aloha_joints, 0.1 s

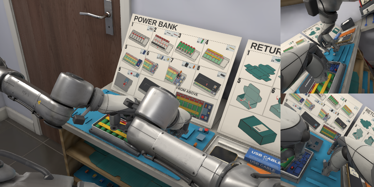R joints 57 57 -74 124 28 -70 91, 621 -145 41, 5 13 -99, 100 1 6, 17, tips 16 27 123, 17 74 123, 7 47 80, -11 43 71. L joints 54 37 -75 120 10 -56 66, 576 -63 51, 25 -23 -94, -70 63 -34, 0, tips 22 -47 87, 19 -49 134, 6 -47 80, -11 -43 72. Torso joints 651. Base. Camera 65 -489 604, 66 53 -53, 63 -78 0
[0.947, 0.651, -1.317, 2.091, 0.181, -0.976, 1.145, 0.00, 0.022, -0.047, 0.087, 0.019, -0.049, 0.134, 0.006, -0.047, 0.080, -0.011, -0.043, 0.072, 0.994, 0.993, -1.300, 2.158, 0.488, -1.221, 1.593, 0.16, 0.016, 0.027, 0.123, 0.017, 0.074, 0.123, 0.007, 0.047, 0.080, -0.011, 0.043, 0.071, 0.651, 0.000, 0.000, 0.000]

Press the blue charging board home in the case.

[0.947, 0.651, -1.317, 2.091, 0.181, -0.975, 1.145, 0.00, 0.022, -0.047, 0.087, 0.019, -0.052, 0.134, 0.006, -0.047, 0.080, -0.011, -0.043, 0.071, 0.994, 0.993, -1.300, 2.158, 0.488, -1.221, 1.593, 0.16, 0.016, 0.028, 0.123, 0.017, 0.074, 0.123, 0.007, 0.047, 0.080, -0.011, 0.043, 0.071, 0.651, 0.000, 0.000, 0.000]
